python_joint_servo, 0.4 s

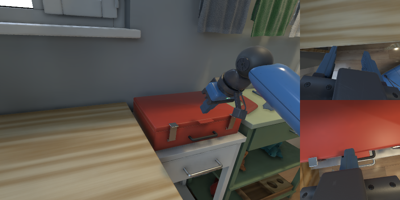R joints 23 23 95 -4 -83 6, 627 -463 852, 50 -28 -82, -50 -87 0, 0. L joints 3 -1 133 11 -97 -44, 498 196 880, 56 -16 -81, -62 -73 -29, 55. Torso joints 577. Base. Camera 447 63 1103, 57 -71 -41, -76 -64 5
right.servo_j([0.400, 0.396, 1.659, -0.069, -1.446, 0.109])
right.gripper.move(0.000)
left.servo_j([0.060, -0.016, 2.316, 0.199, -1.699, -0.767])
left.gripper.move(0.055)
torso.move(0.577)
base.move(0.000, 0.000, 0.000)

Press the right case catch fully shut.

right.servo_j([0.587, 0.389, 1.665, 0.036, -1.443, -0.057])
left.servo_j([0.059, -0.016, 2.315, 0.198, -1.699, -0.767])
